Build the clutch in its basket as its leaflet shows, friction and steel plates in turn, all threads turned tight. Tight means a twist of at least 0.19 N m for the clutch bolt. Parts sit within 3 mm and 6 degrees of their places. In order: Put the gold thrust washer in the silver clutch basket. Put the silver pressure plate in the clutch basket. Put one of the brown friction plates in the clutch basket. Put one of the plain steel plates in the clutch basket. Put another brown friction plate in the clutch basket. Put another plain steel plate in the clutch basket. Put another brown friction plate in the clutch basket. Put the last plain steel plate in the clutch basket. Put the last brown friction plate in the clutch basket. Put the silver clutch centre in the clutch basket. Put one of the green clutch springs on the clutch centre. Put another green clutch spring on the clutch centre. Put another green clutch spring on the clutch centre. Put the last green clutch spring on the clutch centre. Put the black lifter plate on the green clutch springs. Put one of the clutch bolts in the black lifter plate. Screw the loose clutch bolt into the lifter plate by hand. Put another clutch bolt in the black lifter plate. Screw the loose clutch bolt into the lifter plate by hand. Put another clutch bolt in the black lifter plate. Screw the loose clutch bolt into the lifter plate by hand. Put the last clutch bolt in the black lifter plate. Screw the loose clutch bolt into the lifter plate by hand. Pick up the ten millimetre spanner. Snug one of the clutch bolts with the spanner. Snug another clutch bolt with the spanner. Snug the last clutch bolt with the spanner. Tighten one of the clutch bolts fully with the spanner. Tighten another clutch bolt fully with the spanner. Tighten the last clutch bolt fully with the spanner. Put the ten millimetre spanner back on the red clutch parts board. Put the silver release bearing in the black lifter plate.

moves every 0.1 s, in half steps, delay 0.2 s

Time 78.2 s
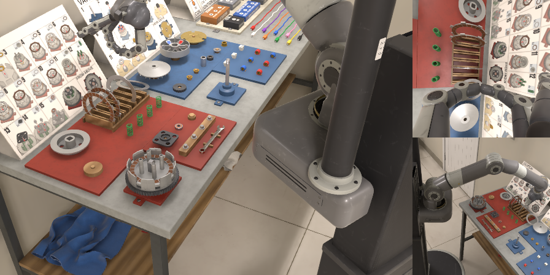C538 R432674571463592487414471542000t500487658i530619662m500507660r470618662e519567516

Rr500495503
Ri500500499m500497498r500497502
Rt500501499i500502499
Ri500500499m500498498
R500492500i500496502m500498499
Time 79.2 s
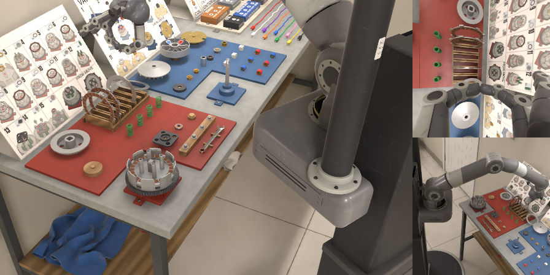C538 R432669571464592487416473546000t500487658i530611667m500507660r470610668e519565515

R513518509469572481500i500502499m500499499r500501499
R515520510469576481500t500499500i500507495m500502500r500507496
R516518509471578479500t500497500i500512491m500506500r500511492
R517518507473578479500i500512490m500507500r500512491
R514520508473578479500t500497500m500506500
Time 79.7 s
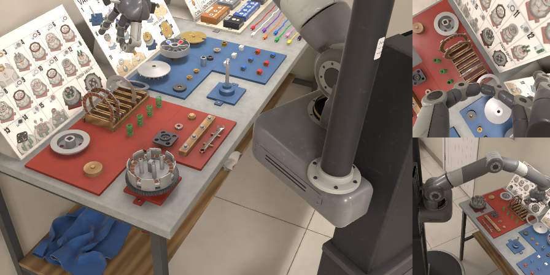C538 R436671574470594484459502591000t500486658i530614665m500508660r470615665e514568513

R516520509475576477500r500505496
R516520512477576477500t500498500i500502499m500502500r500503497
R514520508479578478500t500499500
R514518508480578476500t500498500m500501500
R516518509480578476500
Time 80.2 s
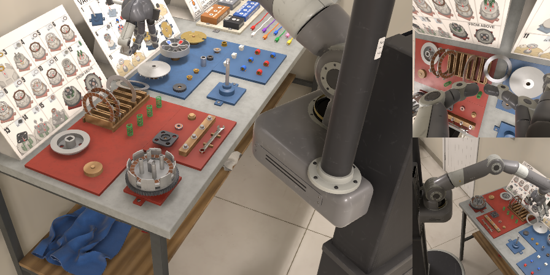C538 R440677576478596481536526590008t500483658i530626656m500515660r470624658e507575512

R517520510481578474500m500502500
R516520509482578473500
R513520509484578474500t500498500m500502500
R516520509487578474500
R516520509487576474500t500498500m500502500
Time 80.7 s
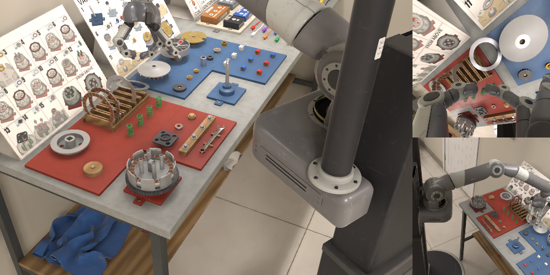C538 R445682578486596477592521533012t500482657i530625657m500517660r470625657e502585512

R514522508489572475500m500501500
R513532506493562478500
R507540505496544485500
R505548503497526490500
R503556502498512496500
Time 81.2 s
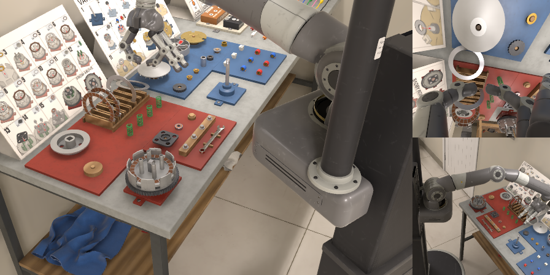C538 R449689580493597475594498466015t500480657i530625657m500518660r470625657e500595514

R502552501498506499500
R502538501500502500500
R500522500
R500508500
R500502500
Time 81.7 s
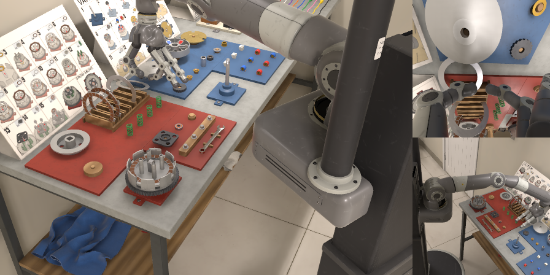C538 R449702581494596474590495458015t500480657i530625657m500518660r470625657e500606516

hold
hold
R501508498
R500516497
R498524496
R499526494501500498500
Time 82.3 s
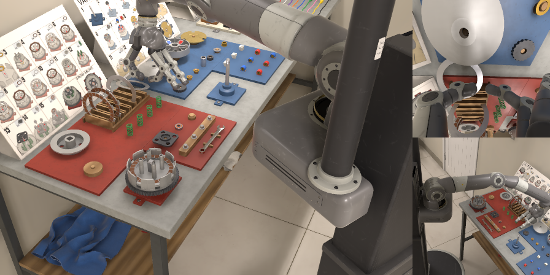C538 R449704580493596474590495458015t500480657i530625657m500518660r470625657e500607516

R499522494
R498516496
hold
R500502500
hold
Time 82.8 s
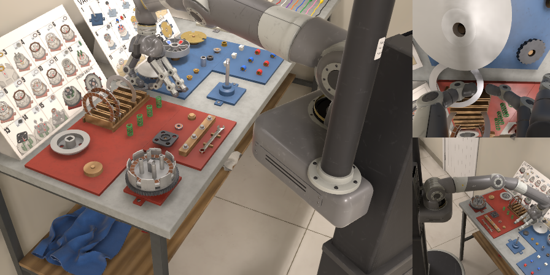C538 R449709579494597475590494458015t500480657i530625657m500518660r470625657e499610516

Rt500505501m500495500
hold
Rm500495500
Rt500499500m500495500
Rm500495500
Rt500501498m500497498r500499501
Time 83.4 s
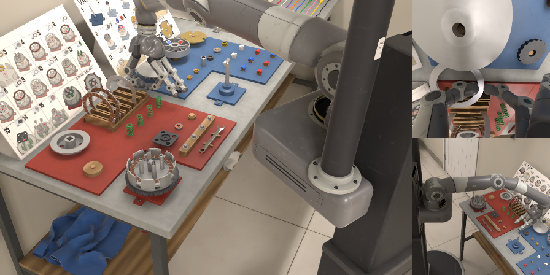C538 R449709579494597475590494458007t500484658i530625657m500514660r470625657e499610516

Rt500505497i500496503m500495496r500494505
Rt500506497i500491507m500495496r500493506
Rt500507497m500493496r500492506
Ri500492506r500492506
Rt500505498i500492506m500494497r500492506
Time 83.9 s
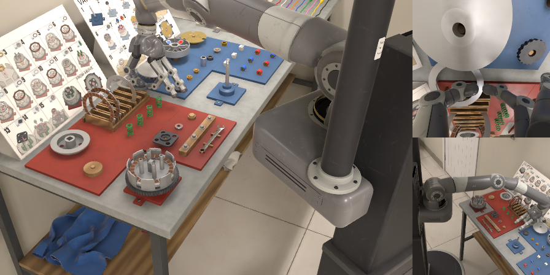C538 R449709579494597475590494458006t500483658i530621660m500512660r470620661e499610516

Rt500503499i500492505m500496498r500492505
Ri500492505r500492505
Ri500492505r500492505
Ri500493504r500493504
hold
